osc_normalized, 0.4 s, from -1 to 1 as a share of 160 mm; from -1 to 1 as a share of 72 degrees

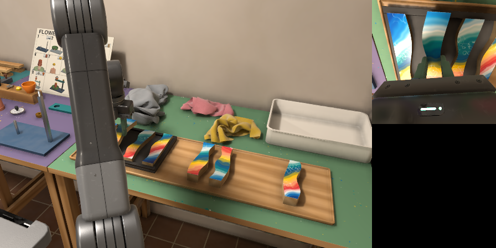R 517 284 64, 5 0 -100, 20 -98 1, 28. Base. Camera -263 -277 655, 80 32 -51, 38 -92 2

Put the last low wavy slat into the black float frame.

[-0.002, -0.005, -0.066, 0.000, 0.000, 0.000, 1.00, 0.000, 0.000, 0.000]
